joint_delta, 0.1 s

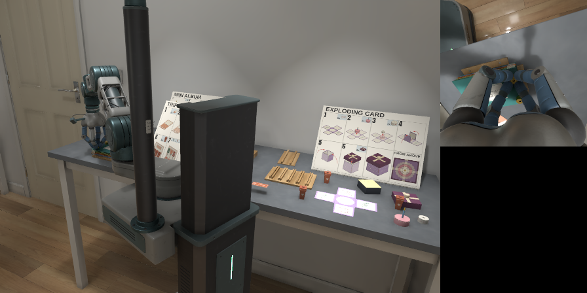R joints -18 31 48 65 0 67 28, 701 -57 50, 0 0 -100, 76 -65 0, 11, tips 0 -15 156, 15 0 157, 0 16 157, -16 0 157. Torso joints 582. Base. Camera -690 555 557, 65 -68 -33, -72 -70 3

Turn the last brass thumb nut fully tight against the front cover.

R491512506490500504654489t500509495i484500491m500483491r517500491 B500500500
